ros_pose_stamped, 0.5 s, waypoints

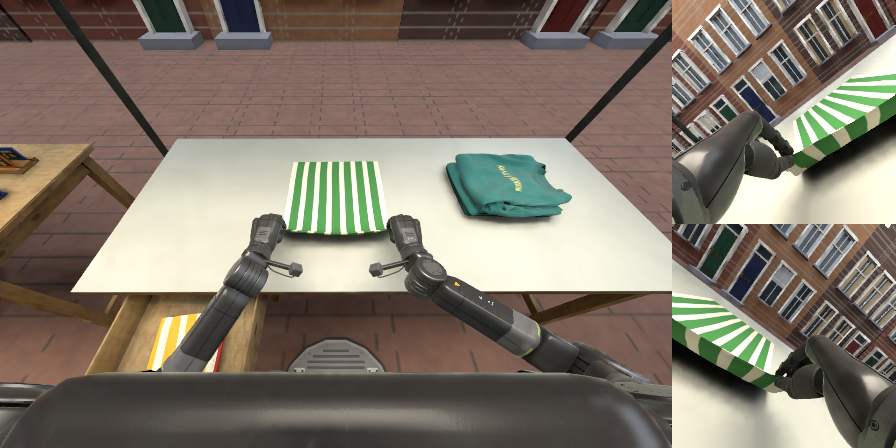R 452 -166 884, 58 4 -81, 81 5 59, 0, tips 15 42 125, 19 54 126, 2 48 126, -12 47 121, -28 50 109. L 451 163 888, 58 -4 -81, -81 7 -58, 0, tips 15 -36 125, 20 -51 126, 9 -51 127, -13 -47 121, -27 -49 109. Base. Head 0 54. Camera 65 0 1445, 58 0 -81, 0 -100 0
right_pose: {position: {x: 0.4518, y: -0.1656, z: 0.8840}, orientation: {x: 0.652, y: 0.693, z: 0.225, w: 0.210}}
right_gripper: {position: 0.0000}
right_thumb: {thumb_x: 0.0155, thumb_y: 0.0417, thumb_z: 0.1247}
right_index: {index_x: 0.0194, index_y: 0.0539, index_z: 0.1262}
right_middle: {middle_x: 0.0020, middle_y: 0.0476, middle_z: 0.1256}
right_ring: {ring_x: -0.0122, ring_y: 0.0466, ring_z: 0.1214}
right_little: {little_x: -0.0281, little_y: 0.0496, little_z: 0.1087}
left_pose: {position: {x: 0.4511, y: 0.1633, z: 0.8875}, orientation: {x: -0.646, y: 0.699, z: -0.224, w: 0.210}}
left_gripper: {position: 0.0000}
left_thumb: {thumb_x: 0.0149, thumb_y: -0.0364, thumb_z: 0.1250}
left_index: {index_x: 0.0204, index_y: -0.0506, index_z: 0.1257}
left_middle: {middle_x: 0.0088, middle_y: -0.0511, middle_z: 0.1268}
left_ring: {ring_x: -0.0128, ring_y: -0.0468, ring_z: 0.1214}
left_little: {little_x: -0.0271, little_y: -0.0493, little_z: 0.1090}
base: {forward: 0.0000, left: 0.0000, turn_left: 0.000}
head: {pan: 0.001, tilt: 0.942}

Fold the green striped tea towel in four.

right_pose: {position: {x: 0.4238, y: -0.1652, z: 0.8651}, orientation: {x: 0.651, y: 0.693, z: 0.227, w: 0.213}}
right_thumb: {thumb_x: 0.0187, thumb_y: 0.0737, thumb_z: 0.1085}
right_index: {index_x: 0.0198, index_y: 0.0345, index_z: 0.1180}
right_middle: {middle_x: 0.0047, middle_y: 0.0381, middle_z: 0.1203}
right_little: {little_x: -0.0280, little_y: 0.0494, little_z: 0.1087}
left_pose: {position: {x: 0.4226, y: 0.1644, z: 0.8656}, orientation: {x: -0.645, y: 0.698, z: -0.226, w: 0.212}}
left_thumb: {thumb_x: 0.0188, thumb_y: -0.0713, thumb_z: 0.1084}
left_index: {index_x: 0.0192, index_y: -0.0307, index_z: 0.1164}
left_middle: {middle_x: 0.0053, middle_y: -0.0386, middle_z: 0.1199}
left_ring: {ring_x: -0.0128, ring_y: -0.0467, ring_z: 0.1214}
left_little: {little_x: -0.0272, little_y: -0.0495, little_z: 0.1090}
base: {forward: 0.0005, left: 0.0000, turn_left: 0.000}
head: {pan: -0.001, tilt: 0.941}
